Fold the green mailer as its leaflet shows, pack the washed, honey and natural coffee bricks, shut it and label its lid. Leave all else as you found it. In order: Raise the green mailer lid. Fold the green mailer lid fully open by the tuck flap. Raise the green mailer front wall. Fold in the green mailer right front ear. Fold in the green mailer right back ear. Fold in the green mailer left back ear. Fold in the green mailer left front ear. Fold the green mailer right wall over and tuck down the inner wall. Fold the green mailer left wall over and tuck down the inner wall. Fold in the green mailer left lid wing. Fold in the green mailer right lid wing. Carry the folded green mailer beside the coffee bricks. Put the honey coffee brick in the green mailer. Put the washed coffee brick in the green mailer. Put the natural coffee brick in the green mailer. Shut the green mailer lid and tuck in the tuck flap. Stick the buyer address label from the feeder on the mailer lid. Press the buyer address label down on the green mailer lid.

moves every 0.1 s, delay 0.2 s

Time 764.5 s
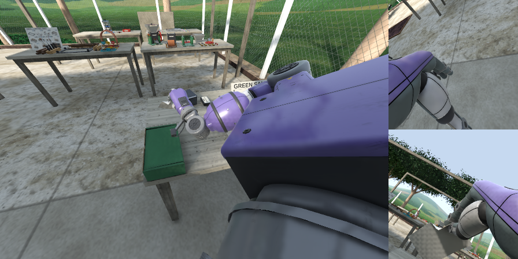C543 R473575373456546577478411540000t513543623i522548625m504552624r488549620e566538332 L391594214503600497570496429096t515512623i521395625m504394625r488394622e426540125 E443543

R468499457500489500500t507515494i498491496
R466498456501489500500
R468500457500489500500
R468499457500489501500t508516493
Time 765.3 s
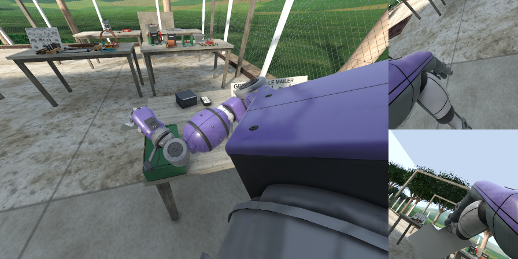C543 R444574335434544560467410530000t513543623i522548625m504552624r488549620e547550337 L391594214503600497570496429096t515512623i521395625m504394625r488394622e426540125 E443543

R470499461500489500500t509516493e468513497
R482500475500493500500e480508498
R494500491
hold
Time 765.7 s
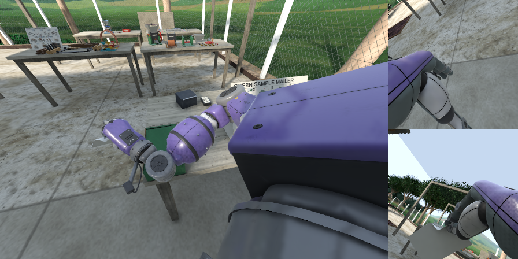C543 R431573318425544550463410524000t513543623i522548625m504552624r488549620e533557337 L391594214503600497570496429096t515512623i521395625m504394625r488394622e426540125 E443543

R500499501
hold
Rt510516493
hold
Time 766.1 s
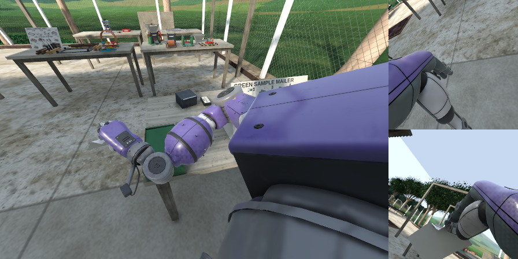C543 R430573317425544549463410524000t513543623i522548625m504552624r488549620e531557336 L391594214503600497570496429096t515512623i521395625m504394625r488394622e426540125 E443543

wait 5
Rt511516493m501496498
hold
hold
hold
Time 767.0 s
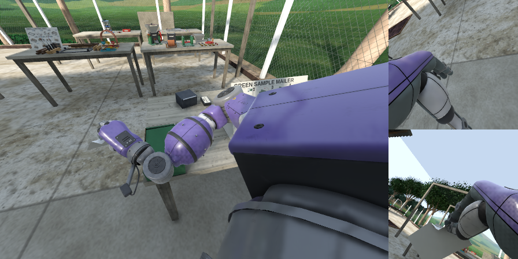C543 R430573317425544549463410524000t514543623i522548625m504552624r488549620e531557337 L391594214503600497570496429096t515512623i521395625m504394625r488394622e426540125 E443543

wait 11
Rt512517493m500495497
hold
hold
hold
